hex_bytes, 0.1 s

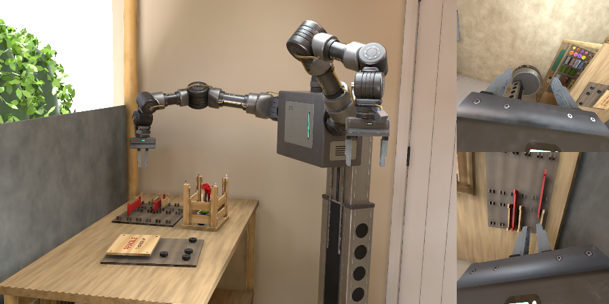R -371 413 2291, 3 98 -18, -98 0 -18, 16. L 380 235 1418, 1 100 0, -100 0 7, 80. Base. Camera 618, 0 15 99, 100 -2 0

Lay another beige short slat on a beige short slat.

79383B8D47CD8078E0DB7800800800800800800461800800800
